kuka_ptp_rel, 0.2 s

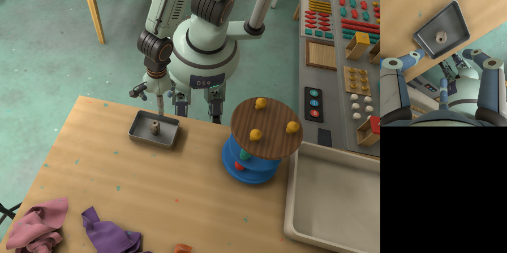R joints 40 10 135 9 29 128, 244 -213 172, 0 0 -100, -100 -8 0, 84, tips 0 -50 147, 43 25 147, -43 25 147. Torso joints 291. Base. Camera 828 -226 962, -51 12 -85, 13 99 6

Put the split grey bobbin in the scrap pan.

PTP_REL {A1 0.57, A2 -7.93, A3 4.40, A4 -0.74, A5 3.55, A6 0.34}
GRIP(84.7)
